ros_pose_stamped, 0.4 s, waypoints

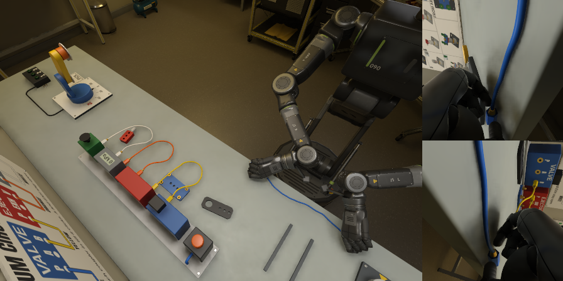R 574 -218 2, -14 -76 -64, 99 -17 -1, 12, tips 17 28 106, 17 67 107, 6 43 75, -10 40 67, -22 39 59. L 598 228 2, 0 77 -64, -100 1 1, 12, tips 17 -27 106, 17 -66 107, 6 -43 75, -10 -40 66, -22 -39 59. Base. Camera 1005 -78 796, -43 -37 -82, -64 77 -1
right_pose: {position: {x: 0.5743, y: -0.2177, z: 0.0017}, orientation: {x: 0.689, y: 0.586, z: -0.330, w: 0.271}}
right_gripper: {position: 0.0122}
right_thumb: {thumb_x: 0.0168, thumb_y: 0.0277, thumb_z: 0.1058}
right_index: {index_x: 0.0174, index_y: 0.0666, index_z: 0.1070}
right_middle: {middle_x: 0.0064, middle_y: 0.0433, middle_z: 0.0747}
right_ring: {ring_x: -0.0099, ring_y: 0.0402, ring_z: 0.0666}
right_little: {little_x: -0.0216, little_y: 0.0390, little_z: 0.0593}
left_pose: {position: {x: 0.5979, y: 0.2275, z: 0.0018}, orientation: {x: -0.635, y: 0.643, z: 0.304, w: 0.300}}
left_gripper: {position: 0.0123}
left_thumb: {thumb_x: 0.0167, thumb_y: -0.0274, thumb_z: 0.1060}
left_index: {index_x: 0.0174, index_y: -0.0663, index_z: 0.1073}
left_middle: {middle_x: 0.0065, middle_y: -0.0433, middle_z: 0.0745}
left_ring: {ring_x: -0.0101, ring_y: -0.0401, ring_z: 0.0665}
left_little: {little_x: -0.0217, little_y: -0.0387, little_z: 0.0592}
base: {forward: 0.0000, left: 0.0000, turn_left: 0.000}

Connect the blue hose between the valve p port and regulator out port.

right_pose: {position: {x: 0.5734, y: -0.2175, z: -0.0043}, orientation: {x: 0.686, y: 0.589, z: -0.334, w: 0.267}}
right_gripper: {position: 0.0049}
right_thumb: {thumb_x: 0.0177, thumb_y: 0.0329, thumb_z: 0.1064}
right_index: {index_x: 0.0184, index_y: 0.0607, index_z: 0.1075}
right_middle: {middle_x: 0.0063, middle_y: 0.0433, middle_z: 0.0750}
right_ring: {ring_x: -0.0099, ring_y: 0.0402, ring_z: 0.0667}
right_little: {little_x: -0.0215, little_y: 0.0396, little_z: 0.0593}
left_pose: {position: {x: 0.5965, y: 0.2263, z: -0.0054}, orientation: {x: -0.632, y: 0.647, z: 0.308, w: 0.294}}
left_gripper: {position: 0.0046}
left_thumb: {thumb_x: 0.0177, thumb_y: -0.0325, thumb_z: 0.1060}
left_index: {index_x: 0.0184, index_y: -0.0611, index_z: 0.1074}
left_middle: {middle_x: 0.0064, middle_y: -0.0434, middle_z: 0.0741}
left_ring: {ring_x: -0.0102, ring_y: -0.0402, ring_z: 0.0666}
left_little: {little_x: -0.0215, little_y: -0.0386, little_z: 0.0592}
base: {forward: -0.0001, left: 0.0004, turn_left: 0.000}
